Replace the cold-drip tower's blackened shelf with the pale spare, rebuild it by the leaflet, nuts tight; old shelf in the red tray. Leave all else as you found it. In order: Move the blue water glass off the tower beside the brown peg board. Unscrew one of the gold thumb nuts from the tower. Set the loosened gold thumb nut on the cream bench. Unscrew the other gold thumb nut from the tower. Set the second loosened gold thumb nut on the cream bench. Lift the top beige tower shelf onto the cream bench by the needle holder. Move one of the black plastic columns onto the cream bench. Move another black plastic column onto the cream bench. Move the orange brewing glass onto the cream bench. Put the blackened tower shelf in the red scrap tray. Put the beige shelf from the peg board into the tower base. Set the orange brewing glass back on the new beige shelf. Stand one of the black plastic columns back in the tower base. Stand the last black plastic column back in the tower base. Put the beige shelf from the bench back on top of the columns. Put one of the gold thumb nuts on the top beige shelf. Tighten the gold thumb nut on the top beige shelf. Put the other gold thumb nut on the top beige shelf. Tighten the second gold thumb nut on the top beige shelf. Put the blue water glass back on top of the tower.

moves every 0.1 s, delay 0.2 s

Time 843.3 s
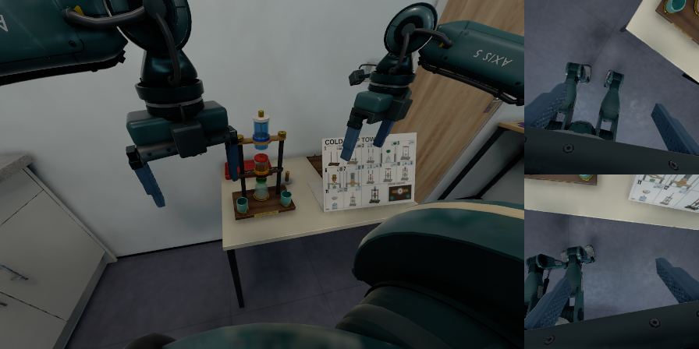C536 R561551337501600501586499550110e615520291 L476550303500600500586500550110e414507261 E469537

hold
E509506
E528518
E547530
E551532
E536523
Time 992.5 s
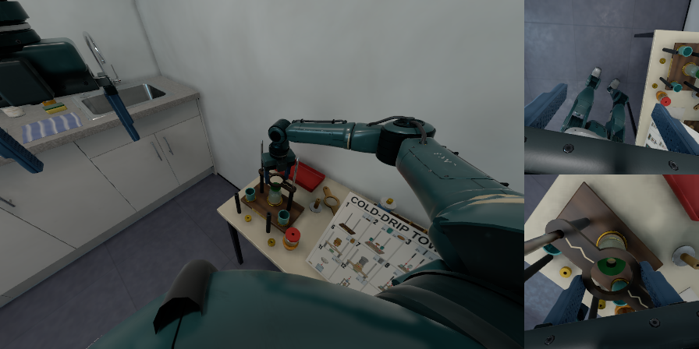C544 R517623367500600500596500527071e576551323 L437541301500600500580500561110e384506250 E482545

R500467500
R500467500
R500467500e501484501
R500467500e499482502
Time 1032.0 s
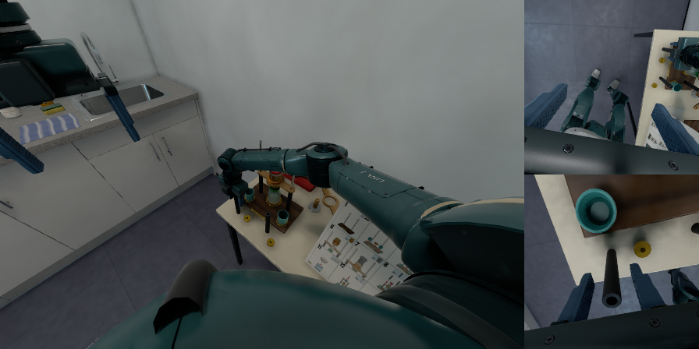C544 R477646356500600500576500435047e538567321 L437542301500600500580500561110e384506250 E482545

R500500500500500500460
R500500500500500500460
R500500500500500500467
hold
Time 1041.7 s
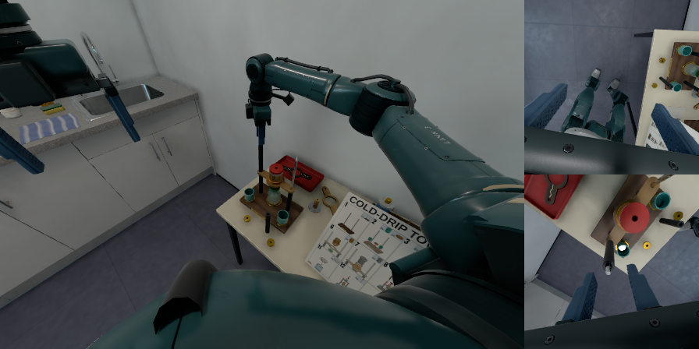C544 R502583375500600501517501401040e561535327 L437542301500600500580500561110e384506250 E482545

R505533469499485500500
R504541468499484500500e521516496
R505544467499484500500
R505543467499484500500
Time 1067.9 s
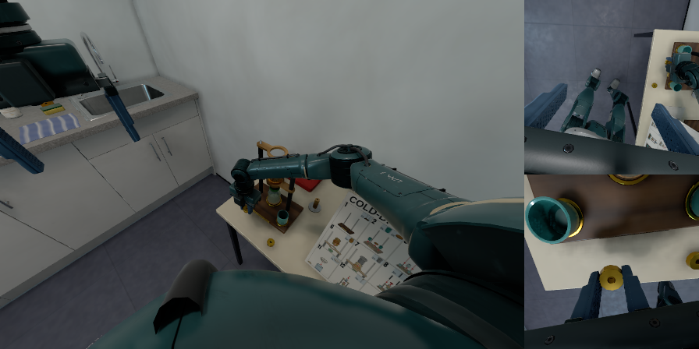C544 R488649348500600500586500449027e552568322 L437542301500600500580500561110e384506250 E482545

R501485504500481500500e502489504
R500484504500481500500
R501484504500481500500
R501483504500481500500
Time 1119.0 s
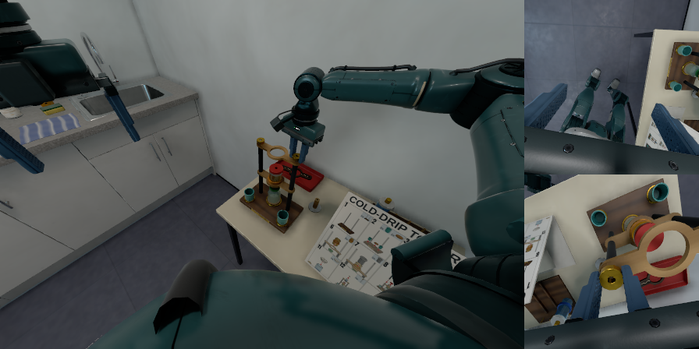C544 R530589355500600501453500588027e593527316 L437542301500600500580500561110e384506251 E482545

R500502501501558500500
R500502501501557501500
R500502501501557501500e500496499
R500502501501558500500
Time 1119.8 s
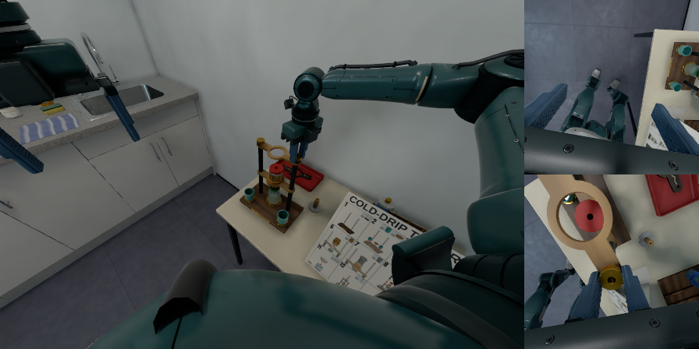C544 R530589355500600500592500538027e592525316 L437541301500600500580500561110e384506251 E482545

R501502502501557500500
R501502502501557500500e499495499
R501502502501557500500
R501502501501558500500
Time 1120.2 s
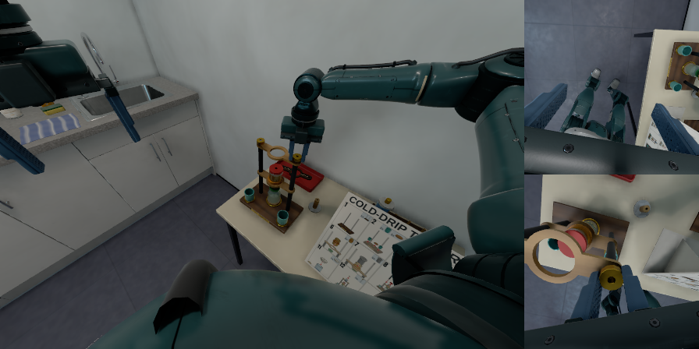C544 R530590355500600500590500457027e592523316 L437542301500600501580500561110e384506251 E482545

R501502501501558500500
R501502501501557500500e499494499
R501502501501553499500
R501502501501533499500
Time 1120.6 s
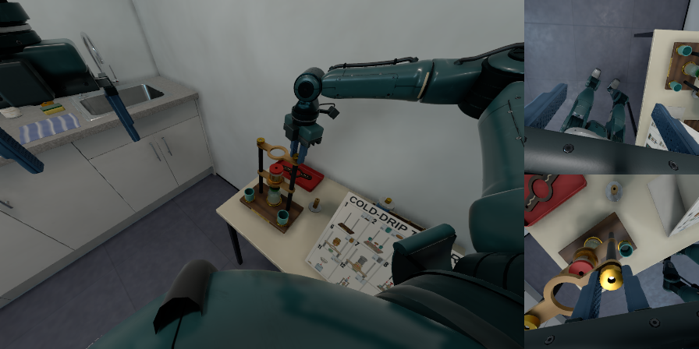C544 R530589355499600500528500404027e592521315 L437542301500600500580500561110e384506250 E482545

R502502501501512499500
hold
hold
R502502501501497500510
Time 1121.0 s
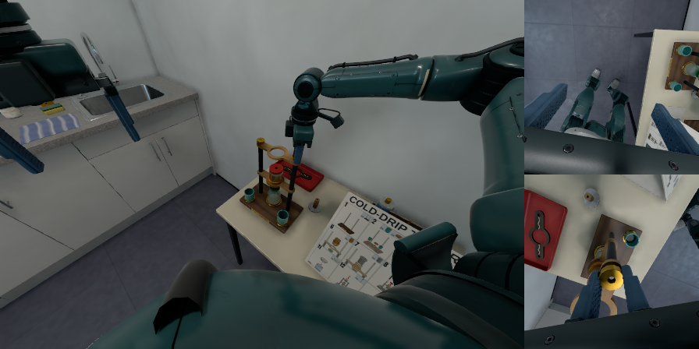C544 R530589355500600500489500401027e592521315 L437542301500600500580500561110e384506251 E482545

R501502501501490500509
R501502501500471499500
R500500500500453499500
R500499500500446500500e501502500
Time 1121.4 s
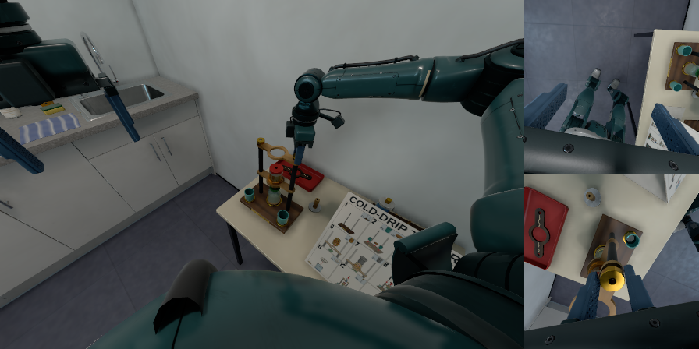C544 R530590355499600500500500400036e592522315 L437542301500600500580500561110e384506250 E482545

R500499500500444500500
R500500500500444500500
R500500500500443500500e501503500
R500500500500443499500
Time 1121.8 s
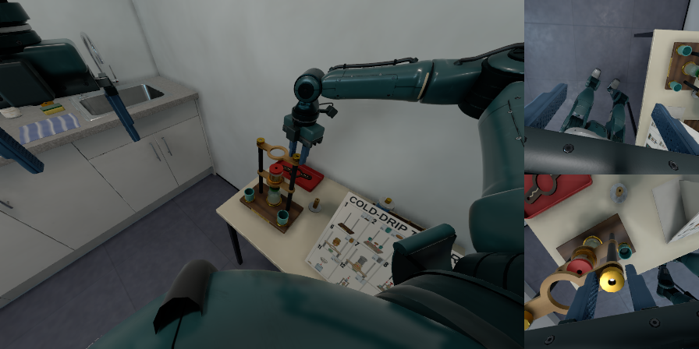C544 R530590355500600501572501430036e592524316 L437542301500600500580500561110e384506250 E482545

R500499500500444499500
R500500499499444499500e501502500
R500500500499443500500
R500500500500444500500
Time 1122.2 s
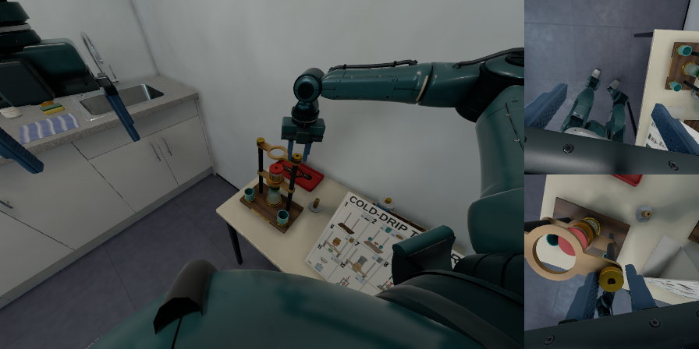C544 R530589355500600501600500507036e593524316 L437541301500600500580500561110e384506250 E482545

R500501500500444500500e501503500
R500500500500443500500
R500500500500443499500e500500500
R500500500500443499500
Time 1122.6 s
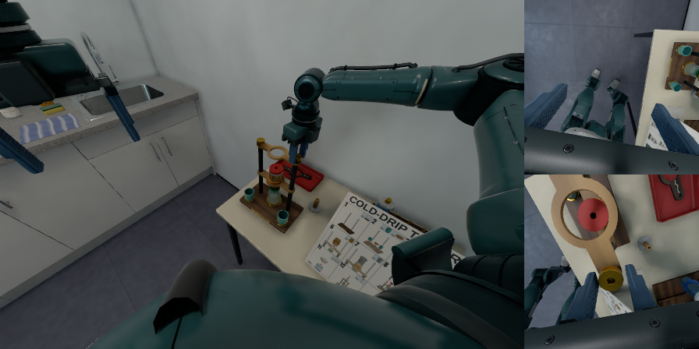C544 R530590355500600501562500579036e593526316 L437542301500600500580500561110e384506250 E482545

R499499500499444500500
R500500500499443500500e501503500
R500500500500444500500
R500500500500443500500e500500500
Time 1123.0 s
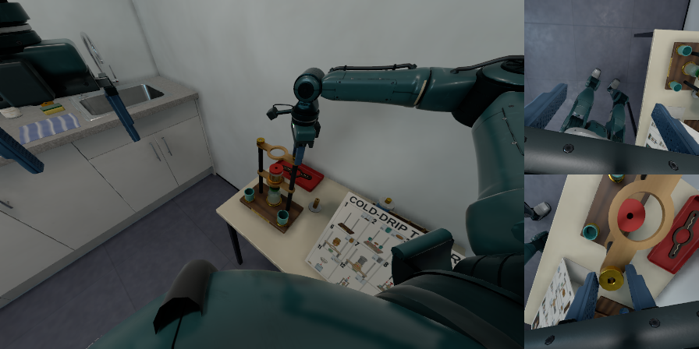C544 R530589355500600500483500598036e593527316 L437542301500600500580500561110e384506250 E482545

R500500500500444499500
R500500500500444499500
R500500500500447500500
R500500500500467500500e502501499
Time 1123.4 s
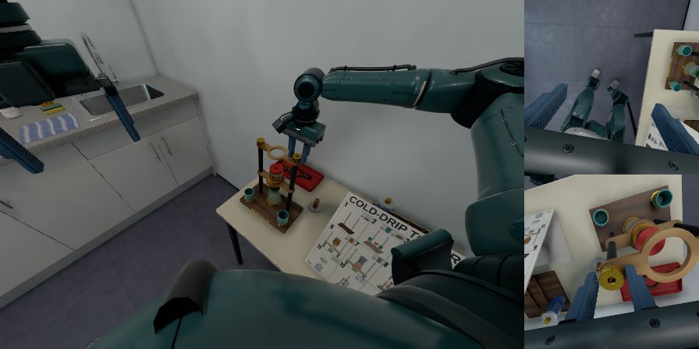C544 R530589355500600500415500553036e593528316 L437542301500600500580500561110e384506250 E482545

R500500500500488500500
hold
hold
R500500500500504500464
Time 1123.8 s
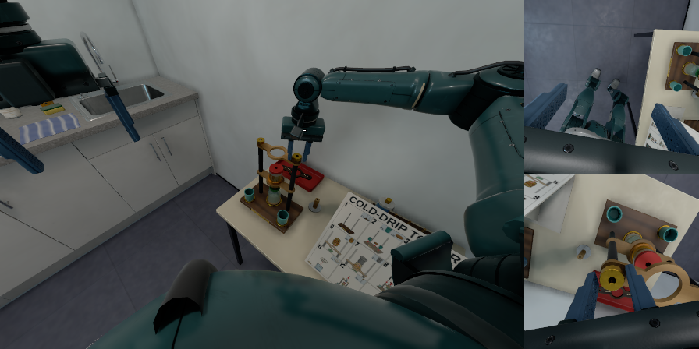C544 R530589355500600500401500515036e593528316 L437542301500600500580500561110e384506250 E482545

R500500500500511500500
R500500500500529500500
R500500500500547500500e501497499
R500500500501555501500
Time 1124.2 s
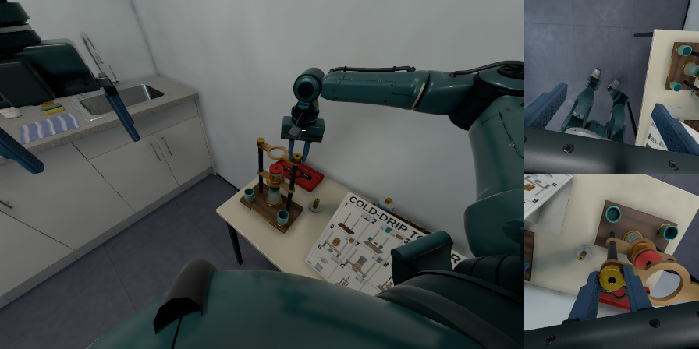C544 R530589355500600500404500527027e593528316 L437542301500600500580500561110e384506250 E482545

R500500500501556500500e500495499
R500500500500557500500
R500500500500557501500
R500500500501556500500e501497499
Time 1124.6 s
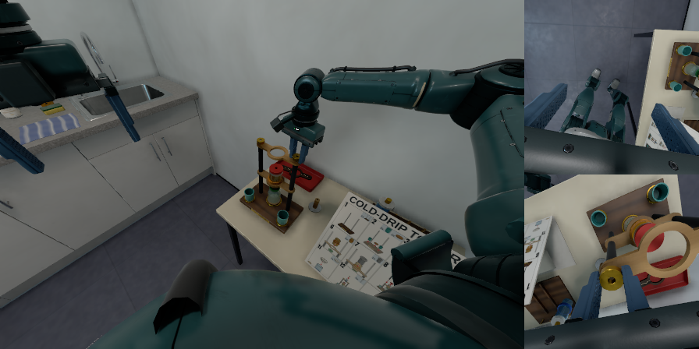C544 R530589355500600500453500588027e593527316 L437542301500600500580500561110e384506250 E482545

R500500500501556500500
R500500501501557501500e500495499
R500500501501557501500
R500500501501557500500
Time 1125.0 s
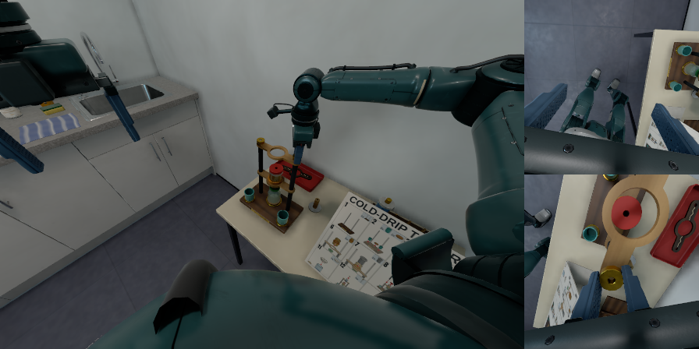C544 R530590355500600500534500594027e593526316 L437542301500600500580500561110e384506250 E482545

R500500501501556500500
R500500501501556500500e500496499
R501500501501557500500
R501500501501557500500
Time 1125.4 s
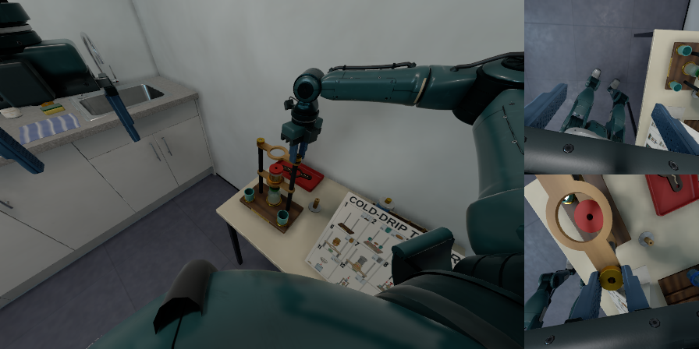C544 R530590355500600500592500538027e592525316 L437542301500600500580500561110e384506250 E482545

R501500501501556500500e500495499
R501500501501556500500
R501500501501556500500
R501500501501556499500e499495499
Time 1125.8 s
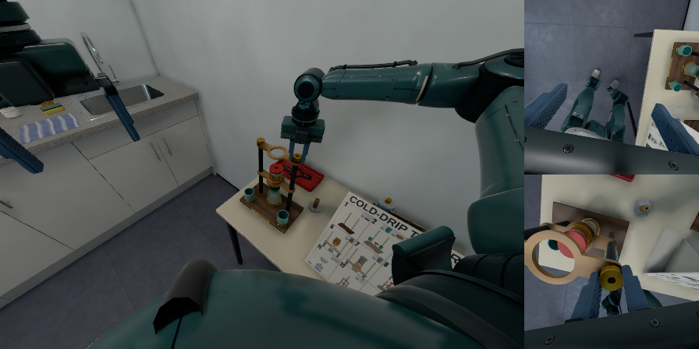C544 R530590355500600500590500456027e592523316 L437542301500600500580500561110e384506250 E482545

R501500501501557499500
R501500501501557499500
R501500501501552500500e500495499
R501500501501534500500
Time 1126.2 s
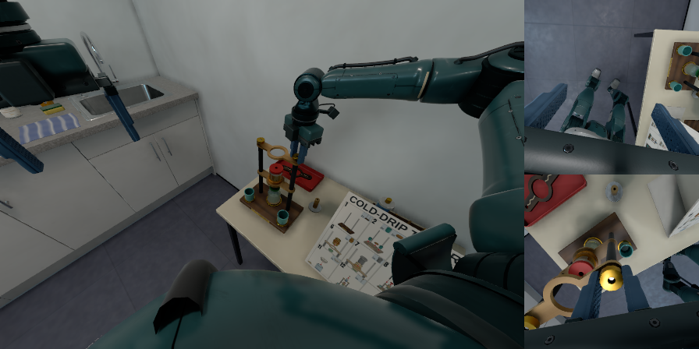C544 R530589355500600500528500404027e592522315 L437541301500600500580500561110e385506250 E482545

R501500501501513499500
hold
hold
R501500501501496499510
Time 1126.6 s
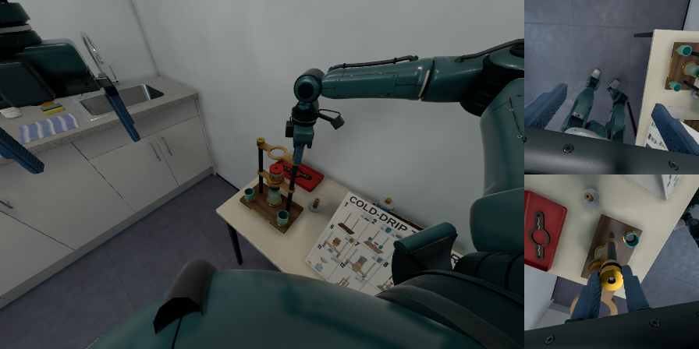C544 R530590355500600500488500401027e592521315 L437542301500600500580500561110e384506250 E482545

R501500501501489499509
R501500500500471500500
R500500499500454500500
R500500499500445500500e499502501
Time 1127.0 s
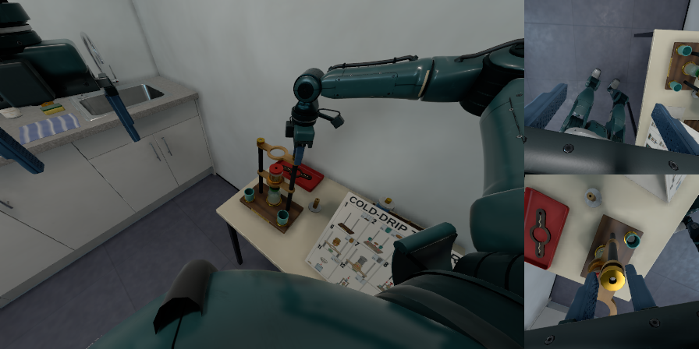C544 R530590355500600501500501400036e592522315 L437542301500600500580500561110e384506250 E482545

R500500500500444499500
R499500500500444499500
R500500500499444500500e500504501
R500500500499443500500
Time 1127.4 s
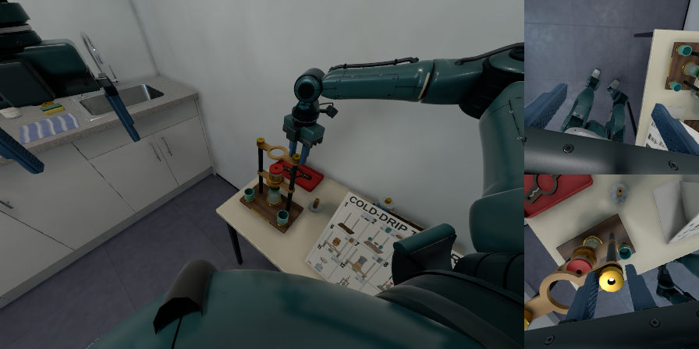C544 R530590355500600501572501431036e592523315 L437542301500600500580500561110e384506250 E482545

R500500500500443500500
R500500500500444499500e500501500
R500500500500443499500
R499500500500443500500
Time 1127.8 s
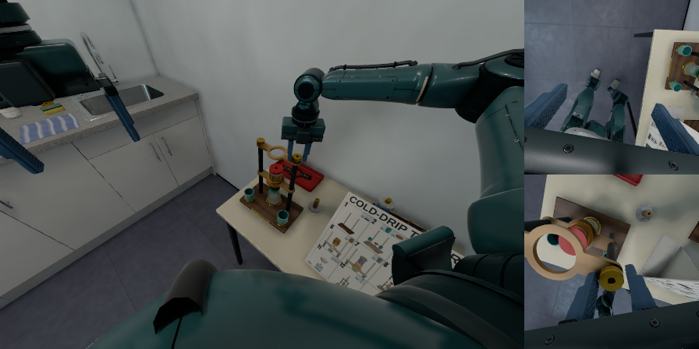C544 R530590355500600501600500507036e593525316 L437542301500600500580500561110e384506250 E482545

R500501500499444500500e501502500
R501500500499444499500
R500499500500443499500
R500500500500444500500e501502500
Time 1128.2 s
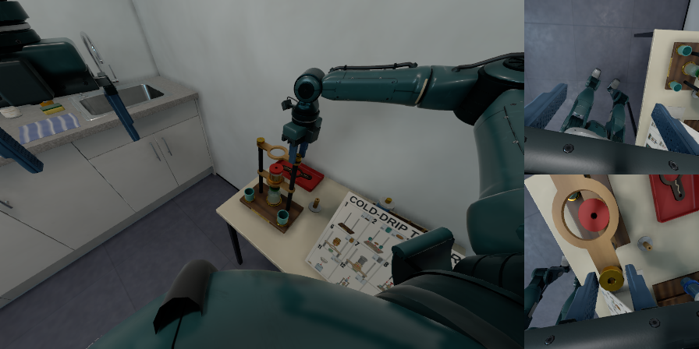C544 R530590355500600500561500579036e593526316 L437541301500600500580500561110e384506250 E482545

R500500500500444500500
R500500500500443500500
R500501500500444500500e500502500
R500500500500444499500
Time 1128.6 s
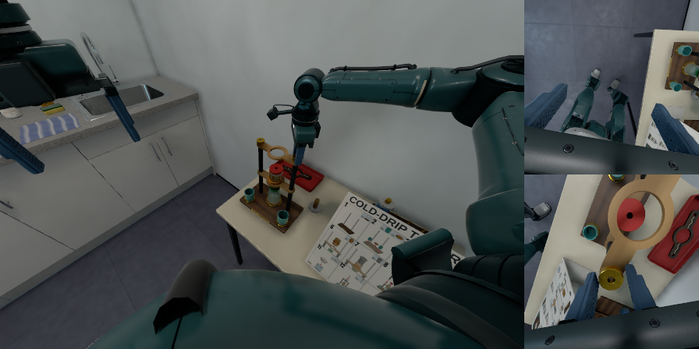C544 R530590355500600501482499598036e593527316 L437542301500600500580500561110e384506250 E482545

R500500500500444499500
R499500500500443500500e501502500
R500500500499447500500
R500500500500467500500
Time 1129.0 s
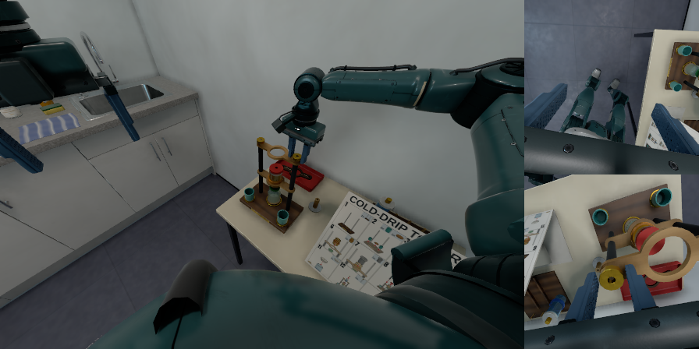C544 R530589355500600501415500553036e593528316 L437541301500600500580500561110e384506250 E482545

R500500500500487500500
hold
hold
R500500500500505500464
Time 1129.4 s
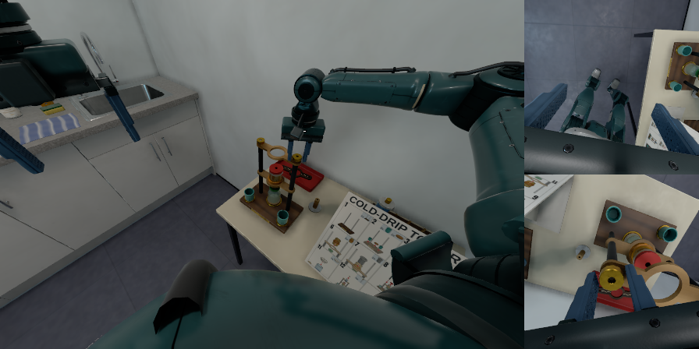C544 R530590355500600500401500515036e593529316 L437542301500600500580500561110e384506250 E482545

R500500500500511500500
R500500500500529500500e499497500
R500500500500546500500
R500500500500555500500
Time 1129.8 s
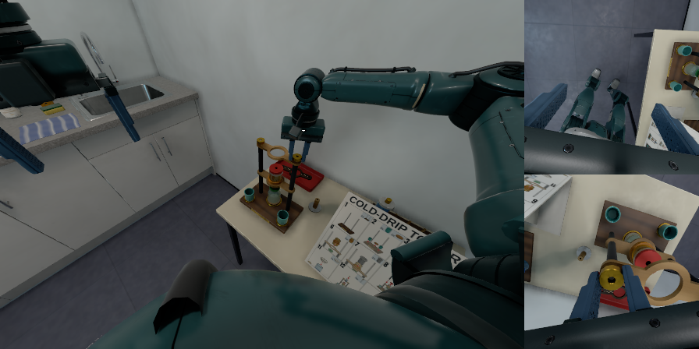C544 R530590355500600500404500527027e593528316 L437542301500600500580500561110e384506250 E482545

R500500500500556500500e501497499
R500500500501556500500
R500500500501556500500
R500500500501557500500e500495499
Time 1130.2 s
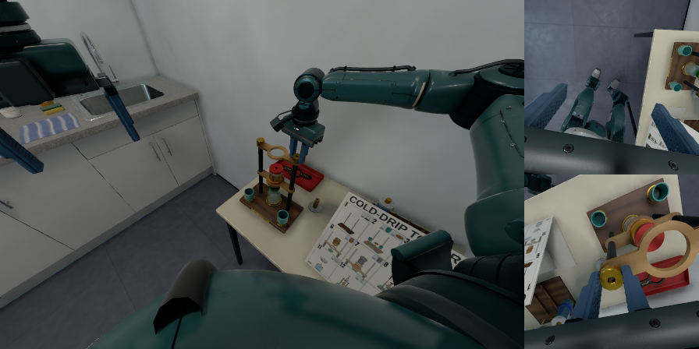C544 R530590355500600500452500588027e593527316 L437541301500600500580500561110e384506250 E482545

R500500500501557500500
R500500500501557500500
R500500501501556500500e499497500
R500500501501557500500
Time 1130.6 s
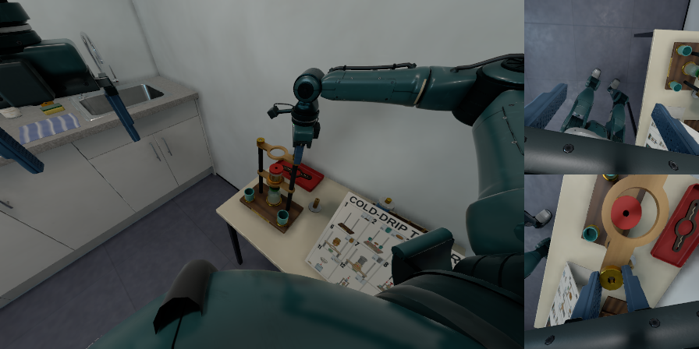C544 R530590355500600500534500594027e593526316 L437542301500600500580500561110e384506250 E482545

R500500501501556500500
R500500501501557500500e500496499
R500500501501557500500
R500500501501556500500
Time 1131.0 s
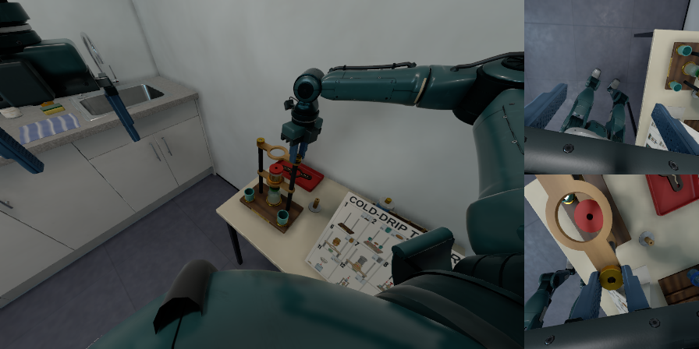C544 R530590355500600500593500538027e592525316 L437542301500600500580500561110e384506250 E482545

R501500501501556500500e500496499
R501500501501557499500
R501500501501556499500
R501500501501557499500e500495499
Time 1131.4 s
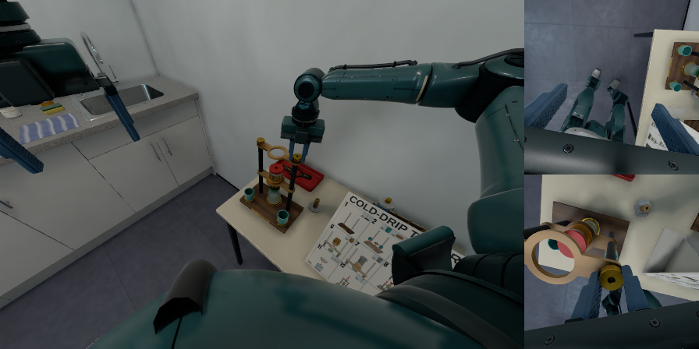C544 R530590354499600500590500456027e592523316 L437541301500600500580500561110e384506250 E482545

R501500501501557499500
R501500501501557499500
R501500501501553499500e499495499
R501500501501533499500
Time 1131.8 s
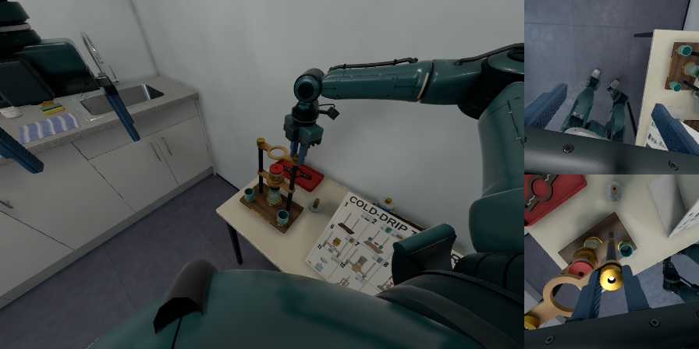C544 R530590355499600500527500404027e592523315 L437542301500600500580500561110e384506250 E482545

hold
hold
hold
R501500500501496499510
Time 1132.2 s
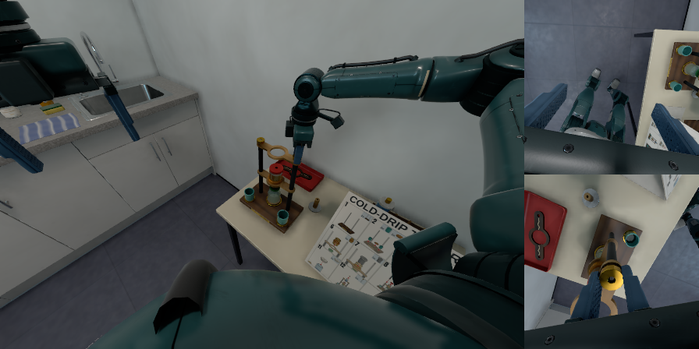C544 R530590355499600500488500401027e592521315 L437541301500600500580500561110e385506250 E482545

R501500500501489499509
R501500500500471500500
R500500500500453500500e501502500
R500500500500445499500
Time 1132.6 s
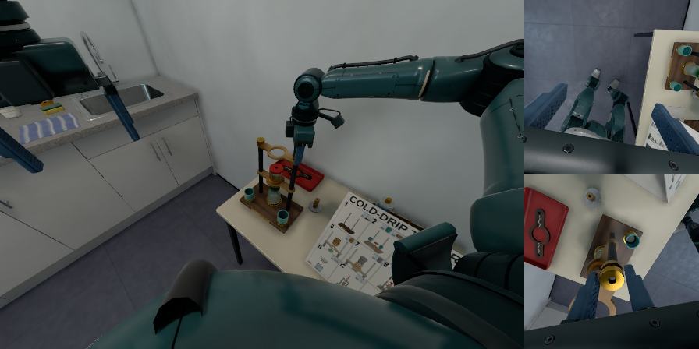C544 R530590355500600501500501400036e592522315 L437541301500600500580500561110e384506250 E482545

R500500500500444499500
R500501500500443500500e501502500
R500500500499444500500
R500500500499444500500
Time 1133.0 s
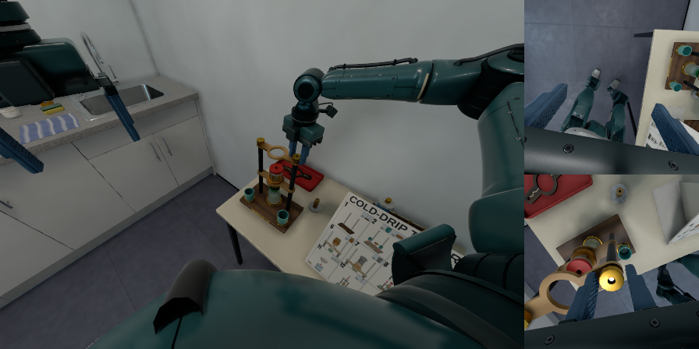C544 R530590355500600501572500431036e592523315 L437541301500600500580500561110e384506250 E482545

R500500500500443500500
R500500500500444500500e500500500
R500500500500444499500
R499500500500444499500
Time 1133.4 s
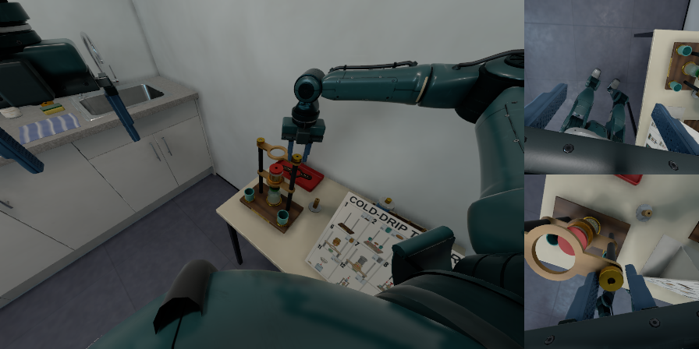C544 R530590355500600501600500507036e593525315 L437542301500600500580500561110e384506250 E482545

R500501500500444500500
R500500500500443500500e501502500
R500500500500444499500
R500500500500444499500
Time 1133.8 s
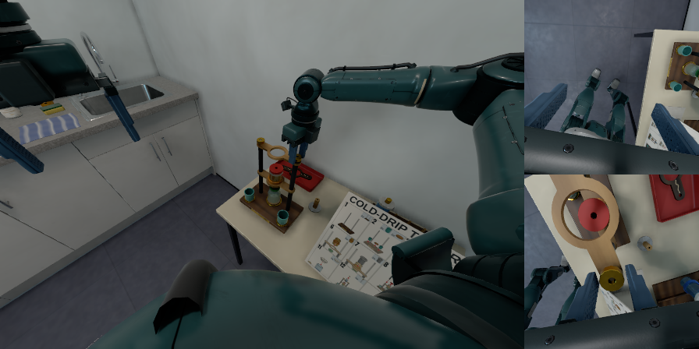C544 R530590355500600501561500579036e593526316 L437542301500600500580500561110e384506250 E482545

R500500500499444500500e500501500
R500500500499443500500
R500499500500443500500
R500500500500444500500
